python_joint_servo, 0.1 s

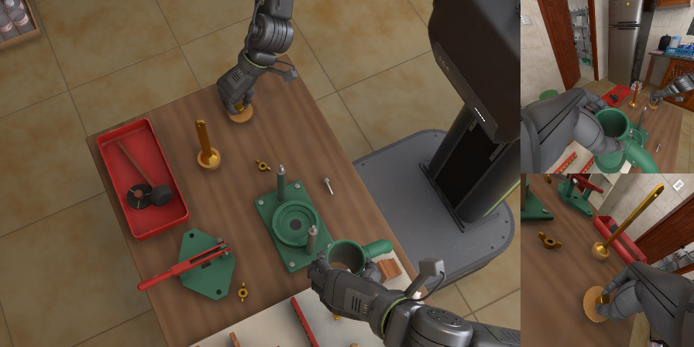R joints 94 69 -122 123 36 -46 70, 466 -252 33, 0 0 -100, 99 17 0, 7, tips 13 24 104, 13 48 106, 6 37 54, -8 33 49, -18 34 44. L joints 102 69 -87 102 131 -61 12, 481 197 313, -33 -55 -76, -86 51 0, 51, tips 12 -8 105, 18 -72 106, 3 -72 106, -11 -67 102, -23 -68 92. Torso joints 644. Base. Camera 664 347 1148, -14 -36 -92, -90 43 -3
right.servo_j([1.634, 1.200, -2.124, 2.152, 0.631, -0.800, 1.225])
right.gripper.move(0.007)
right.move_thumb(0.013, 0.024, 0.104)
right.move_index(0.013, 0.048, 0.106)
right.move_middle(0.006, 0.037, 0.054)
right.move_ring(-0.008, 0.033, 0.049)
right.move_little(-0.018, 0.034, 0.044)
left.servo_j([1.781, 1.199, -1.523, 1.774, 2.278, -1.071, 0.205])
left.gripper.move(0.051)
left.move_thumb(0.012, -0.008, 0.105)
left.move_index(0.018, -0.072, 0.106)
left.move_middle(0.003, -0.072, 0.106)
left.move_ring(-0.011, -0.067, 0.102)
left.move_little(-0.023, -0.068, 0.092)
torso.move(0.644)
base.move(0.000, 0.000, 0.000)

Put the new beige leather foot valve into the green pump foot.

right.servo_j([1.741, 1.181, -2.070, 2.196, 0.800, -0.896, 1.156])
right.gripper.move(0.000)
right.move_thumb(0.014, 0.036, 0.101)
right.move_index(0.015, 0.036, 0.101)
right.move_middle(0.006, 0.038, 0.053)
right.move_ring(-0.008, 0.034, 0.048)
right.move_little(-0.018, 0.034, 0.043)
left.servo_j([1.784, 1.197, -1.522, 1.771, 2.280, -1.077, 0.207])
left.gripper.move(0.036)
left.move_thumb(0.020, -0.058, 0.084)
left.move_index(0.017, -0.041, 0.099)
left.move_middle(0.004, -0.055, 0.102)
left.move_ring(-0.010, -0.058, 0.101)
left.move_little(-0.023, -0.067, 0.092)
